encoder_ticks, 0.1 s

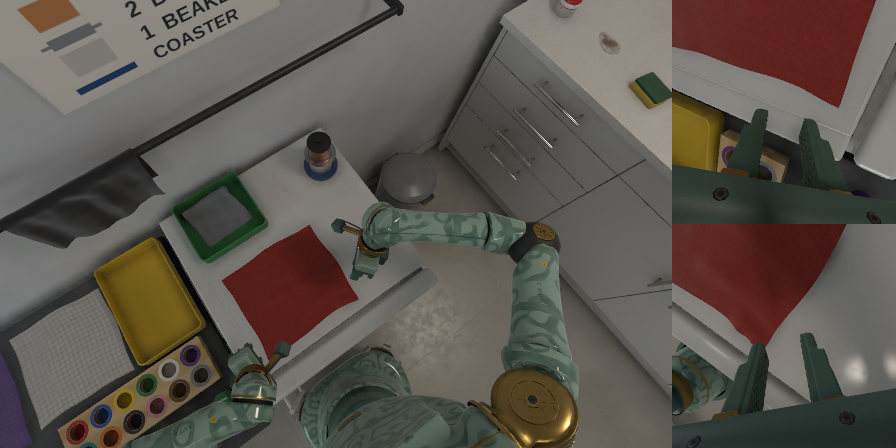R joints 60 56 -66 112 114 -94 36, 408 -210 924, -8 33 -94, 66 -69 -30, 29. L joints 79 34 -99 131 78 -108 44, 383 104 921, 39 -1 -92, -92 1 -40, 29. Torso joints 354. Base. Camera 307 -72 1795, 25 -18 -95, -58 -82 0
2732,2688,1293,3318,3343,983,2453,29,2944,2437,918,3538,2934,821,2551,29,354,0,0,2048

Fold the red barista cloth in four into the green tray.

2762,2645,1277,3286,3345,924,2408,29,2953,2430,944,3474,2986,864,2473,29,354,0,0,2048
